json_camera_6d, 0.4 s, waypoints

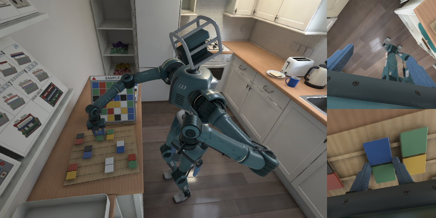R -439 172 1104, -3 78 62, 97 -12 19, 46. L 85 221 661, -4 78 62, -67 -48 57, 110. Base. Camera 876, 4 -78 -62
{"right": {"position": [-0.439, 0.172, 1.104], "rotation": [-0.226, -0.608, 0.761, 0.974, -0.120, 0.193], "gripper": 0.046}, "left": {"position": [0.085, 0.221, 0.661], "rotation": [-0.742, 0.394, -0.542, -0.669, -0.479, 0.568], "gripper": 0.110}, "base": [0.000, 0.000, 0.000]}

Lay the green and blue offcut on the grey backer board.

{"right": {"position": [-0.418, 0.160, 1.056], "rotation": [-0.232, -0.613, 0.755, 0.972, -0.125, 0.197], "gripper": 0.036}, "left": {"position": [0.084, 0.221, 0.661], "rotation": [-0.742, 0.394, -0.542, -0.669, -0.479, 0.568], "gripper": 0.110}, "base": [-0.001, 0.000, 0.000]}
